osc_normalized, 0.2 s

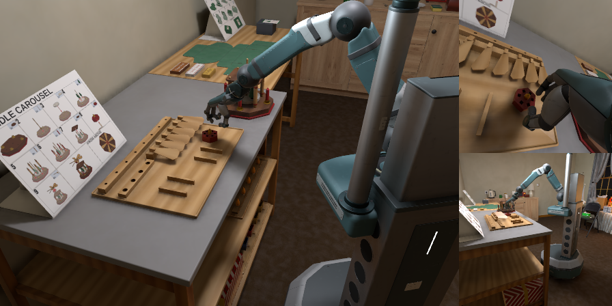R 443 458 826, -12 12 -99, 82 57 -4, 17, tips 17 24 106, 17 69 107, 6 43 75. Base. Camera -701 617 1486, 82 -15 -56, -18 -98 -1

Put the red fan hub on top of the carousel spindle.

[0.051, 0.100, -0.002, 0.015, 0.007, 0.001, 0.63, 0.000, 0.000, 0.000, 0.000, 0.000, 0.000, 0.000, 0.000, 0.000, 0.000, 0.000, 0.000]
